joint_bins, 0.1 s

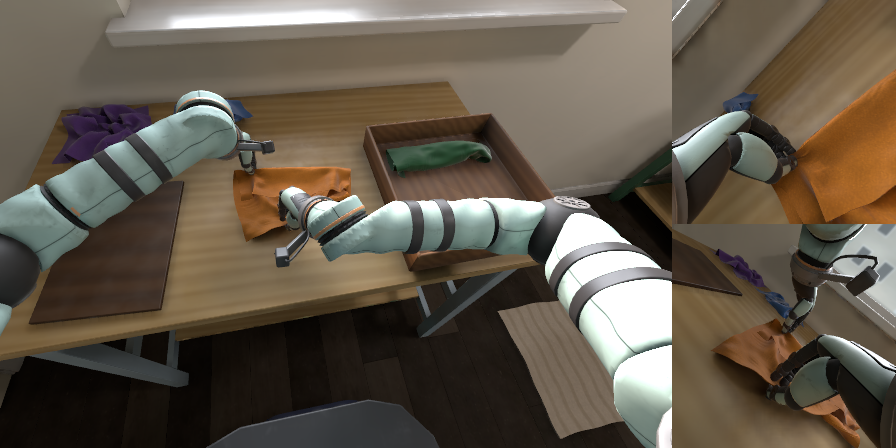R joints 66 41 -67 116 38 -82 105, 520 -4 19, 19 22 -96, 94 23 24, 8, tips 13 28 105, 18 48 107, 3 50 106. L joints 76 32 -56 76 67 -83 81, 656 58 20, -8 -8 -99, -100 4 8, 0, tips 13 -37 102, 18 -48 104, 4 -46 103. Torso joints 154. Base. Camera 200 -16 491, 53 -14 -84, -18 -98 5

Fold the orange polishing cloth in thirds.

128 128 128 128 128 128 128 85 128 128 128 128 128 128 128 129 128 128 128 128 128 128 128 128 0 128 128 128 128 128 128 128 128 128 128 128 128 128
